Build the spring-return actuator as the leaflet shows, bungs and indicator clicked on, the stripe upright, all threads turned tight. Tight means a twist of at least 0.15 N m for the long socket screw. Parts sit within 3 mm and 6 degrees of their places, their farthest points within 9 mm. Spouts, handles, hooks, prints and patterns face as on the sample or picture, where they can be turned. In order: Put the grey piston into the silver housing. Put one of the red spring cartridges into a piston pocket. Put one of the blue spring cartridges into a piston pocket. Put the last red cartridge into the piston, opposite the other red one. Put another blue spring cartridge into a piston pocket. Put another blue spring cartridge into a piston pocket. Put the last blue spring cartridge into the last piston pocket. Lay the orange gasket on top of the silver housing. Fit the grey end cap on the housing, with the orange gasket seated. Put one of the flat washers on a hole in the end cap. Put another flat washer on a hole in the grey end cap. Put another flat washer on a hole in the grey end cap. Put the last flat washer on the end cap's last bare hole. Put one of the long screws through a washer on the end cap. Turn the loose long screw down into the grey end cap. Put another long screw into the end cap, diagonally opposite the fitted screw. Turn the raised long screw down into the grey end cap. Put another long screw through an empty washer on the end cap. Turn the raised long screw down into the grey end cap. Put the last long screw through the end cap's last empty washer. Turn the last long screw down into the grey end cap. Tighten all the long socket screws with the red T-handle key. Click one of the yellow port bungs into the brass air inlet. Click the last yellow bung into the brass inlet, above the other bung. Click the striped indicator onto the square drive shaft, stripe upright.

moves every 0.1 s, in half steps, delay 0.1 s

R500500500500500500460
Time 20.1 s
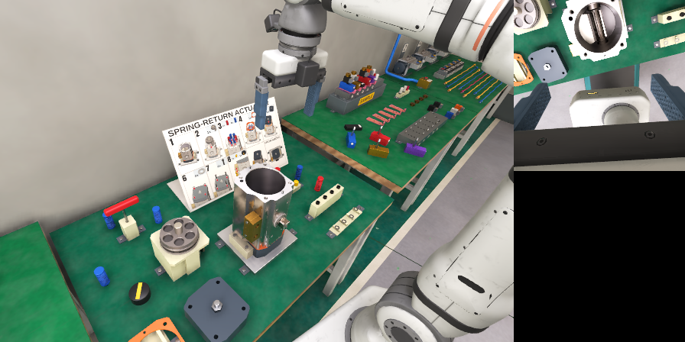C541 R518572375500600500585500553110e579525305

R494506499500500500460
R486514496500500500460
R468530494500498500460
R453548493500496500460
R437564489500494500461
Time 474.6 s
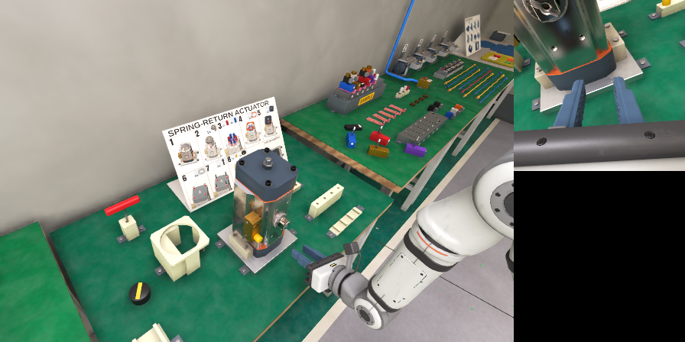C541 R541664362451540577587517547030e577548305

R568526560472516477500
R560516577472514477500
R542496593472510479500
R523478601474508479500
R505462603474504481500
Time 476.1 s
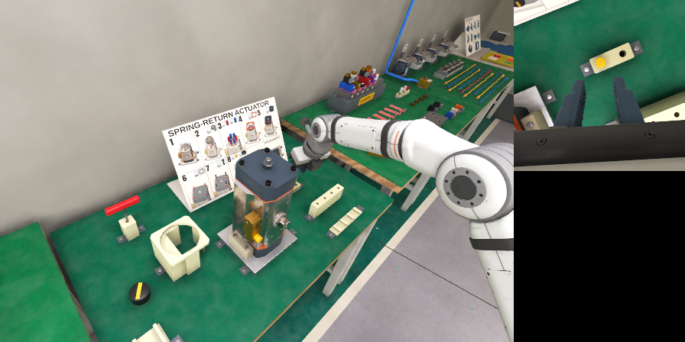C541 R544650428486594531591499541030e584563325

R491574527479494492500
R497558508483496494500
R498540502489496495500
R498518500
hold
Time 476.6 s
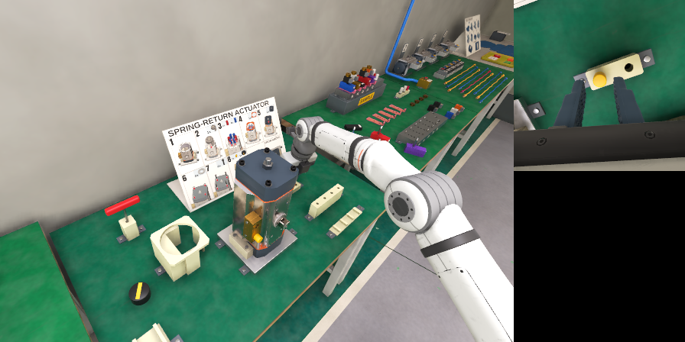C541 R542665434492598516589500546030e579589339

hold
hold
R502508500
R502520498
R500534498
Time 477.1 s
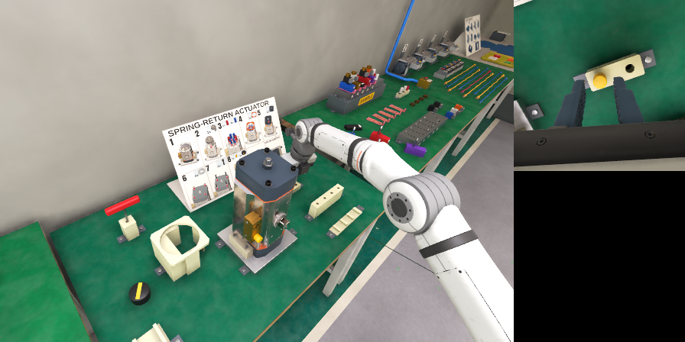C541 R541666434492598516589500546030e579590339

R500540498
R500536498
R500524500500500500470
R500510500
hold
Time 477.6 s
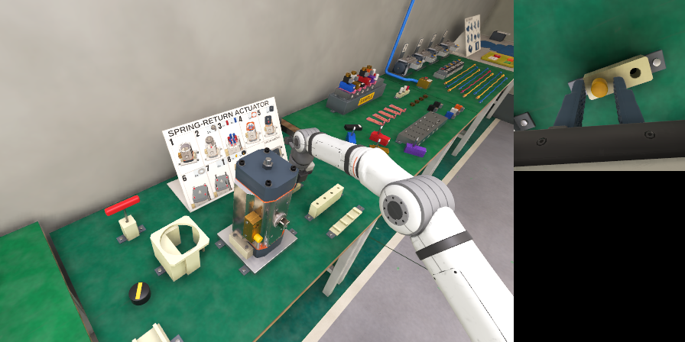C541 R542674433492598516589500546030e578592340

hold
hold
hold
R500496500
R500484500
R500468500502502502500
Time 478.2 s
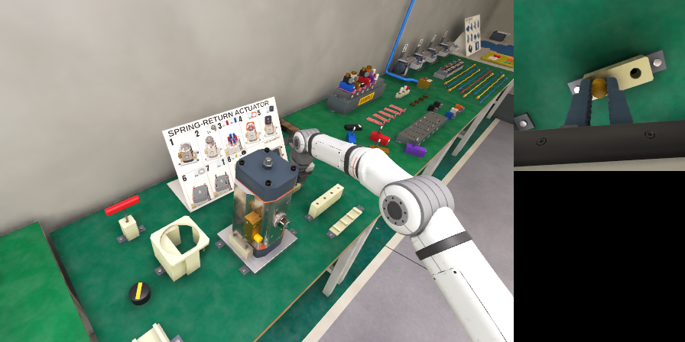C541 R542674433492598516589500546016e578592340

R500446502509504505500
R498430504519506510500
R498420504529508513500
R498420504534508516500
R498424502536508518500
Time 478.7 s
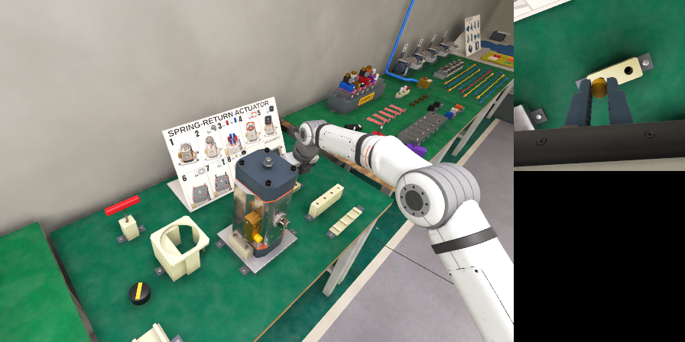C541 R541661434487595528591500542016e581579334

R498430500536510520500
R500432498536510520500
R500434496536508520500
R501436494536508520500
R501438492536508520500
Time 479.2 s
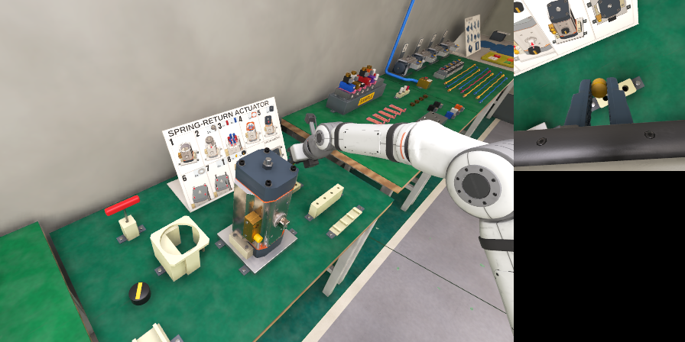C541 R541643434476578557593503536015e586558321

R501438488536508520500
R504438486536508520500
R504440482536508520500
R504442480536506520500
R505444474536506522500
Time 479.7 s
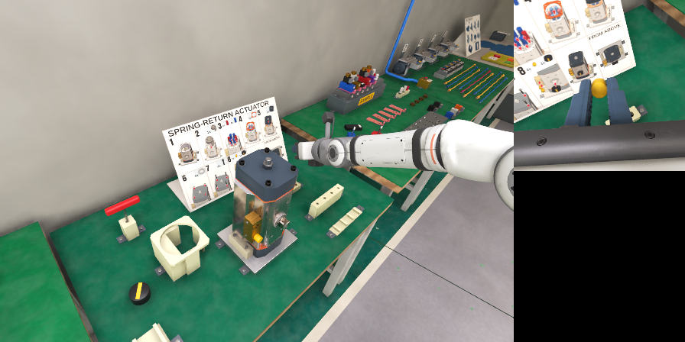C541 R541627431469551580595509531015e589548310

R505446470536504522500
R508448465536504522500
R509450459538504522500
R509456453538504522500
R510460447536502520500
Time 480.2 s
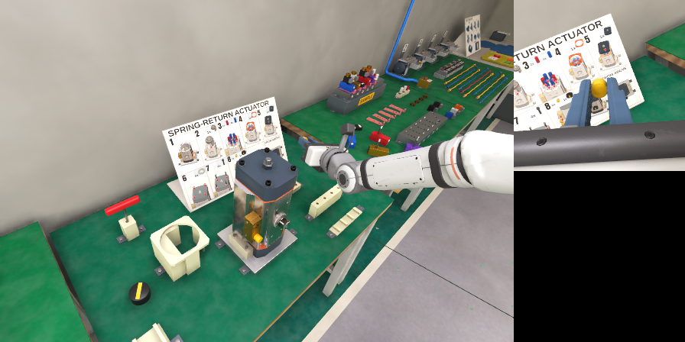C541 R543614422466518592593518531015e590543304

R515464441536502522500
R515468435536502522500
R514476429538500522500
R511482423538498522500
R510488413538496522500
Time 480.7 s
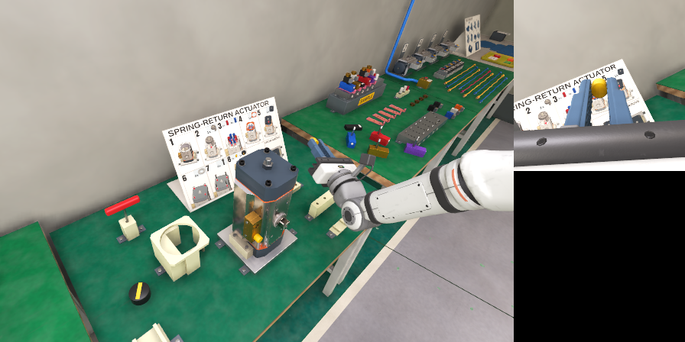C541 R546605407468482593590524536015e589542302

R505494402534494520500
R494508393519490510500
R480526389502488502500
R466544392491484493500
R453562400483480488500
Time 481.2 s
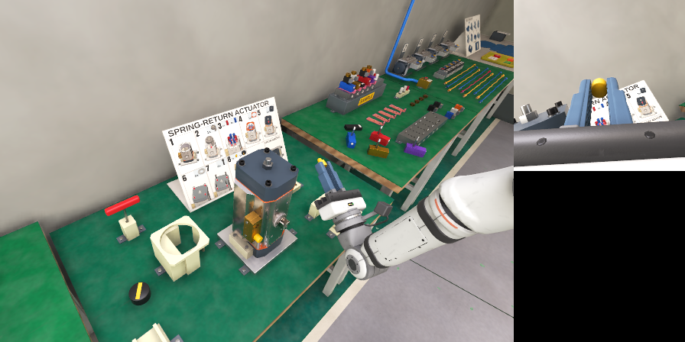C541 R546606381465460585584527547015e584543301

R439576415481478486500
R430582424481478486500
R425586433483478486500
R424584439485480488500
R429574454489482491500
